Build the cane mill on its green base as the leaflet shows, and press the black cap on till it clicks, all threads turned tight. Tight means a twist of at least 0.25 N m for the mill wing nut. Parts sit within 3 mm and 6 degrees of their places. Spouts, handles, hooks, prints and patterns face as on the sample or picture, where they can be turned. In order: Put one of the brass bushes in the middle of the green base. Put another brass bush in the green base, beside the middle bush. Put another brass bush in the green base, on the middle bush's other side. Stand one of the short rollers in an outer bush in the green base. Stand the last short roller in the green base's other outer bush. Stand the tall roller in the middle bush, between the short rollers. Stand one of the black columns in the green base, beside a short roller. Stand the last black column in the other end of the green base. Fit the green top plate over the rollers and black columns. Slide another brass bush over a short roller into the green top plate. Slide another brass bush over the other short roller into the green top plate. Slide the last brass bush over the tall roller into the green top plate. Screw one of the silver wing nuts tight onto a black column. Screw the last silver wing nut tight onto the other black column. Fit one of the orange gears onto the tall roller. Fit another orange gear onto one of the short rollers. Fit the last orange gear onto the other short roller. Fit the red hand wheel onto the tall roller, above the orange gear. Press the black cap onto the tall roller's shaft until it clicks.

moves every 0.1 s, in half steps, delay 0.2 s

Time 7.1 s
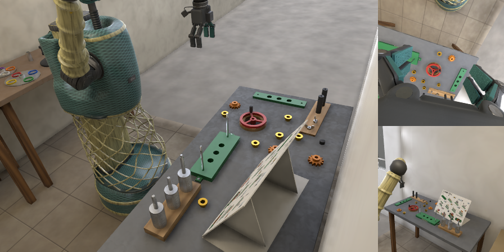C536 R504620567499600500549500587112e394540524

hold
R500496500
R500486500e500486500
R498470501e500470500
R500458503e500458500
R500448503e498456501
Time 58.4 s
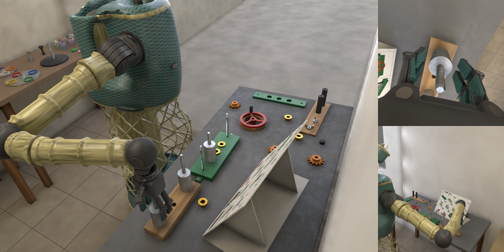C536 R455688403500600500414500551068e340635436

R501498502498500501460
R501498502498500501460
R500498500500500500490
R500500500500500500490
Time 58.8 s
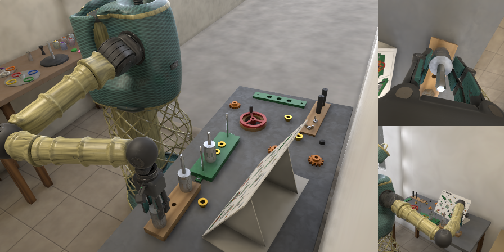C536 R455688404500600500414500551046e340635435

R501498502500500500490
hold
hold
hold
hold
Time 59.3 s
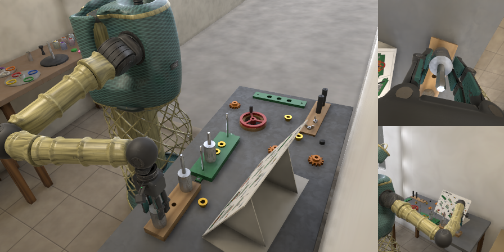C536 R455688403500600500414500551046e340635436

hold
R501476502
R504454502
R521436506
R543428511
R569430518
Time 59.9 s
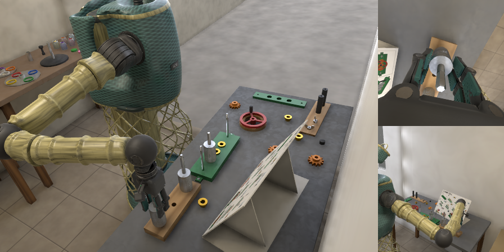C536 R456683403500600501414500551046e341632434

R588438526
R598444534
R603446540
R602450545
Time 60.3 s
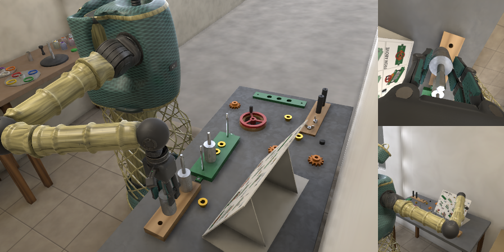C536 R470671406500600501414499551046e356610425

R600452550
R596456553
R592460559
R585464565
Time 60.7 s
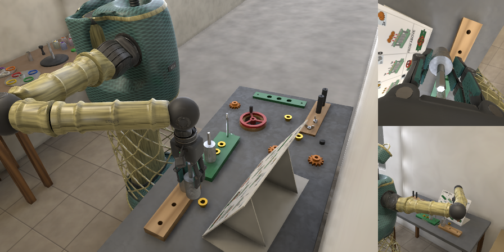C536 R491662414499600501414499551046e377587420

R577466569
R567472572
R557476575
R543484581e549474503
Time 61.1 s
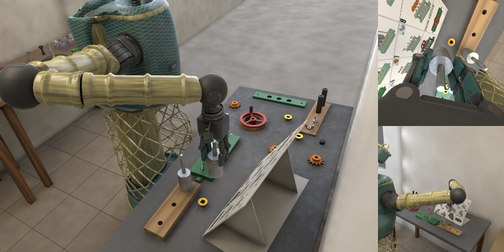C536 R509655430499600500414499551046e395573421

R532490583
R524496592
R521492607
R512498615500498500500e546474512
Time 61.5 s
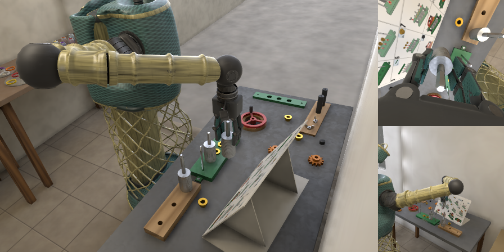C536 R518653448500600500414499551046e406566422

R505506613e543482508
R496518605
R486528597
R481540593
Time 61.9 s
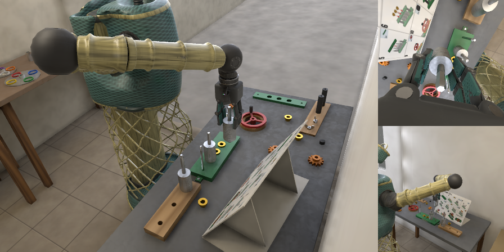C536 R521654472499600500414500550046e417560425

R481548591e553496508
R482564579e561510504
R483576561
R488576536
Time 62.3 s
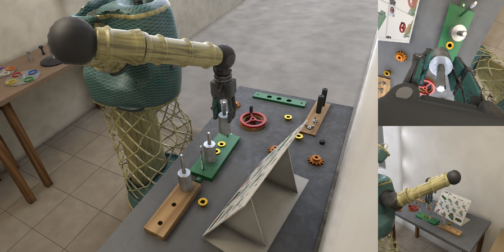C536 R517664491500600500414500550046e430558427

R494564518
R498534510e520518496
R498508504
hold
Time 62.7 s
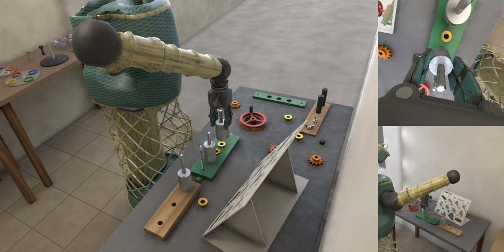C536 R515680498499600501414499550046e439562427

hold
hold
hold
R497496500
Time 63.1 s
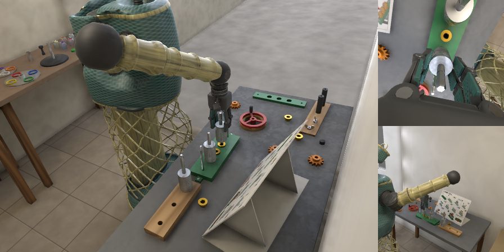C536 R515681498500600501414499550046e439563427

hold
hold
hold
R500498500
